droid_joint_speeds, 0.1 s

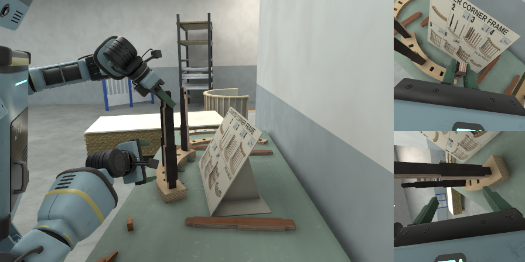R joints 24 46 -35 132 -145 37 85, 425 -106 165, 65 68 -33, 0 -44 -90, 100. L joints 109 0 -83 89 -124 97 86, 515 -75 336, 67 2 -74, 3 -100 0, 18. Torso joints 505. Base. Camera 251 -849 471, 40 87 -27, 90 -42 -2

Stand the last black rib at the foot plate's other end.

[0.00, 0.00, 0.00, 0.00, 0.00, 0.00, 0.00, 0.09, -0.02, 0.01, -0.02, 0.01, -0.01, -0.01, 0.01, 1.00, 0.000, 0.000, 0.000, 0.00]
